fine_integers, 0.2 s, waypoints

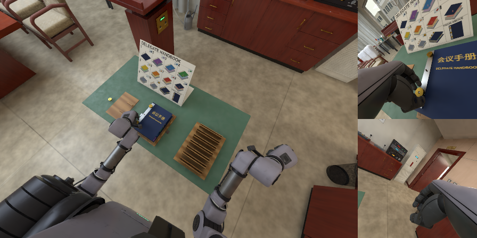R 478 -337 224, 32 -26 -91, 70 -59 41, 15, tips 15 31 125, 22 61 125, 5 62 125, -12 62 121, -31 63 110. L 353 385 85, 1 -1 -100, -83 -55 0, 24, tips 15 -28 124, 22 -67 125, 5 -66 125, -11 -40 66, -27 -38 59. Base. Camera 212 24 808, 35 17 -92, 43 -90 0
47787,-33716,22408,24938,11617,2539,1518,1523,3136,12477,2171,6128,12549,500,6180,12546,-1212,6211,12146,-3139,6293,10951,35282,38480,8466,27619,-14845,143,2364,1516,-2772,12399,2225,-6695,12531,500,-6579,12523,-1133,-4035,6606,-2708,-3777,5930,0,0,0

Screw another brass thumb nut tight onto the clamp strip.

47710,-33604,22336,24954,11625,2538,1513,1517,3153,12474,2147,6146,12553,500,6242,12543,-1217,6116,12110,-3125,6293,10952,35189,38673,8266,27664,-14870,32,1237,1516,-3272,12399,2225,-6195,12531,500,-6079,12523,-1144,-4059,6560,-2735,-3772,5945,-1,3,1
